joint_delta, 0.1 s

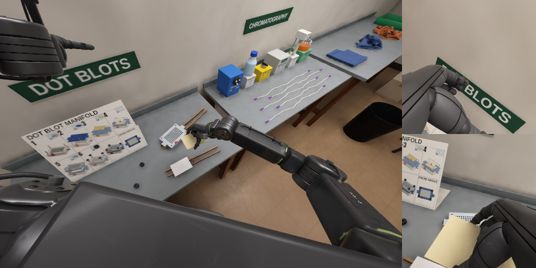R joints 50 19 -75 98 56 -47 41, 423 126 221, -35 40 -85, 75 66 0, 48, tips 13 -4 104, 12 77 105, 5 36 59, -8 34 52, -18 34 47. L joints 21 133 -14 142 -128 71 3, 426 427 580, 89 10 -45, 13 -99 4, 81, tips 13 10 103, 18 -89 104, 3 -89 105, -11 -90 102, -24 -88 86. Torso joints 869. Base. Camera 126 11 747, 54 12 -83, 22 -98 0

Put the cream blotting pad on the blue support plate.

R500500500499500500500485t500504501i500496500m500500500r500500501l500500500 L499500500499500500500500 B472537529
